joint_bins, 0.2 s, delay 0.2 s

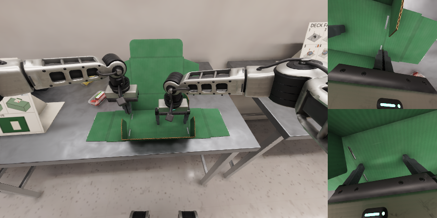R joints 82 15 -105 81 -95 72 -114, 458 -36 15, 1 0 -100, -4 100 0, 110. L joints 84 34 -98 89 -94 78 -123, 481 154 65, 1 0 -100, -3 100 0, 3. Torso joints 426. Base. Head 0 48. Camera 115 0 478, 67 0 -74, 0 -100 0

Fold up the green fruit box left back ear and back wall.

128 128 128 128 128 128 128 255 122 118 129 105 143 139 112 10 128 128 128 128 128 128
